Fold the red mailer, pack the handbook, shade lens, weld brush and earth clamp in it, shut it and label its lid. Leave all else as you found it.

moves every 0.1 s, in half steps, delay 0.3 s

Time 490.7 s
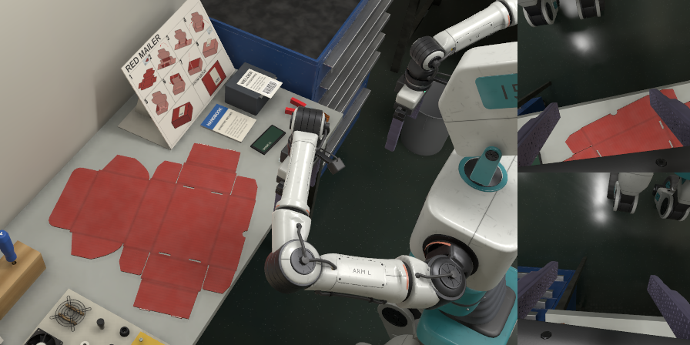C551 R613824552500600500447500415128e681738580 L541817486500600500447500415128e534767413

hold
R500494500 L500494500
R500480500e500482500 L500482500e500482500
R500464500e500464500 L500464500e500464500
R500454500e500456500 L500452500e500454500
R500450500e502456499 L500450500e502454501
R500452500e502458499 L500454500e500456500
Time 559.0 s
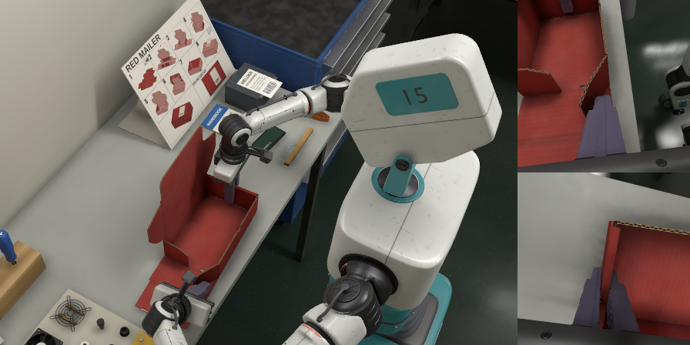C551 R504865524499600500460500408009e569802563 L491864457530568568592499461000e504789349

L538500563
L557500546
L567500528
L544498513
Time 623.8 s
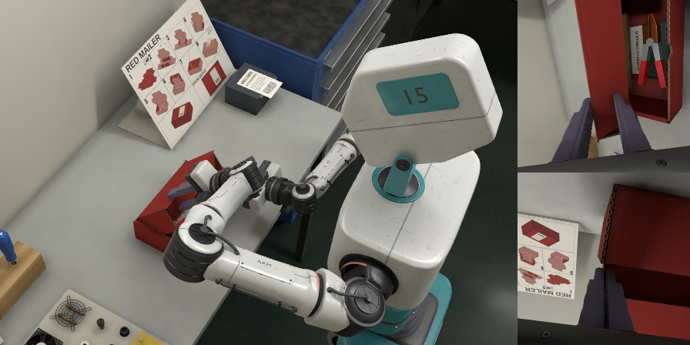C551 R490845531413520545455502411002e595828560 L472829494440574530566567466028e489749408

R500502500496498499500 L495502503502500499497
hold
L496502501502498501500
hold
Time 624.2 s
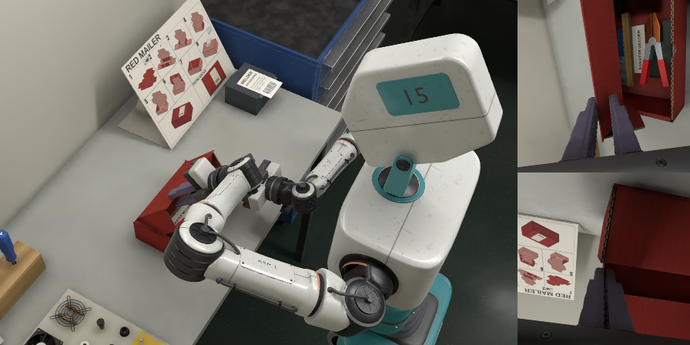C551 R490845531413521544455502411002e595828560 L471828494440574530566567466017e490749409

R505498497
R539490482
R576480468e527508502 L498504499
R594472479e542500512 L501504498
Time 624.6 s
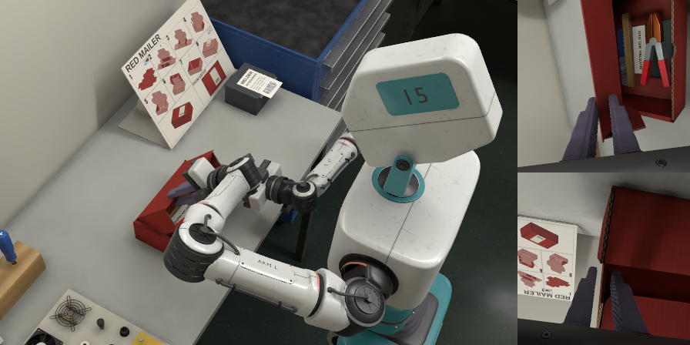C551 R490845531413522544455501410020e595827561 L471828494440574530566567466016e490749408

R592472506502500499505e555488524 L503508497500498500505
R564482537514498494500e553466538 L510516493
R532492561527496487500e545450546 L518524489501500498510
R514498573534494485500e544440548 L522530488
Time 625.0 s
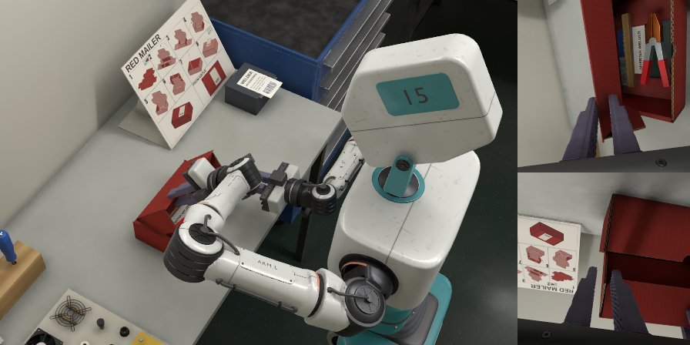C551 R504841526413522543456500410020e601828562 L471828494440574530566567466016e489749408

R514500573534492485500e549436546 L522534488
R518498580532492484500 L517534490500498500500
R521498585532494484500 L515534492
R522500581534494485500 L512532493
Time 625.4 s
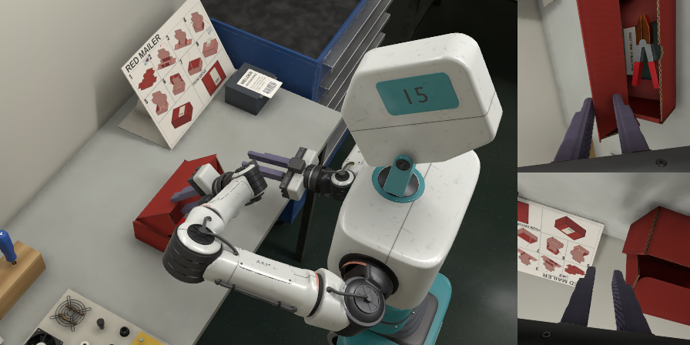C551 R514838537413522544460519410025e612818571 L474832493441574531566567466027e489751409

R522502573534492483500 L509530496
R524504561532492482500 L507530498
R524504553532494484500 L507528496501500498533e500508508
R526504555532494484500 L518530489e499514510
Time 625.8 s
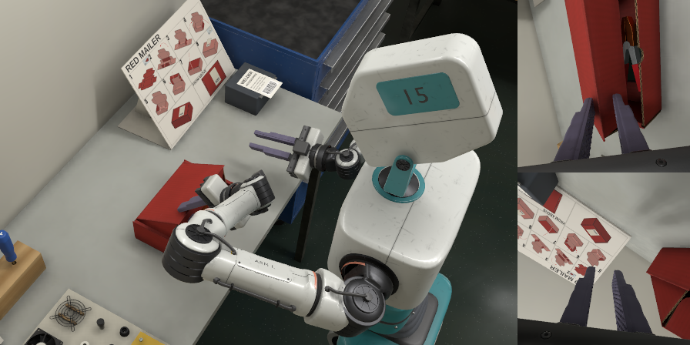C551 R518838555413522544468545416025e625803578 L478838491440574530566567467027e488754411

R528504562532492484500 L528532483e499520512
R531506565532492484500 L525524486
R531506565532492484500 L510510495
R531506565532494482500 L505514497
